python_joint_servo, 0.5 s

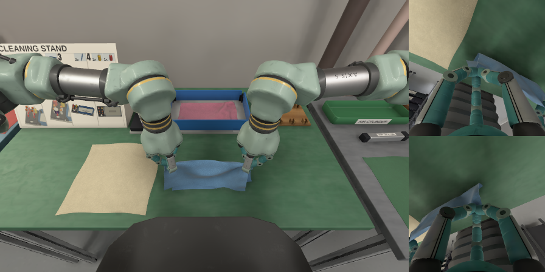R joints 100 35 -97 126 -116 101 30, 383 -124 108, 0 -1 -100, -87 -49 1, 0, tips 0 -9 145, 3 2 142, -9 5 145. L joints 97 30 -94 124 -118 104 30, 385 96 107, 0 0 -100, 86 -51 0, 0, tips 0 7 145, 6 -1 144, -9 -7 146. Torso joints 350. Base. Head 0 48. Camera 105 0 532, 67 0 -75, 0 -100 0
right.servo_j([1.737, 0.603, -1.698, 2.207, -2.029, 1.771, 0.523])
right.gripper.move(0.000)
right.move_thumb(0.000, -0.009, 0.145)
right.move_index(0.003, 0.002, 0.142)
right.move_middle(-0.009, 0.005, 0.145)
left.servo_j([1.690, 0.530, -1.639, 2.172, -2.068, 1.822, 0.532])
left.gripper.move(0.000)
left.move_thumb(0.000, 0.007, 0.145)
left.move_index(0.006, -0.001, 0.144)
left.move_middle(-0.009, -0.007, 0.146)
torso.move(0.350)
base.move(0.000, 0.000, 0.000)
head.move(-0.001, 0.838)

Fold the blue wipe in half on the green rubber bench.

right.servo_j([1.669, 0.580, -1.757, 2.041, -2.081, 1.704, 0.416])
right.move_thumb(0.000, 0.003, 0.138)
right.move_index(-0.007, -0.004, 0.136)
right.move_middle(0.007, -0.004, 0.135)
left.servo_j([1.628, 0.511, -1.702, 2.007, -2.117, 1.753, 0.421])
left.move_thumb(0.000, -0.005, 0.139)
left.move_index(-0.009, 0.005, 0.135)
left.move_middle(0.009, 0.005, 0.134)
head.move(0.000, 0.838)
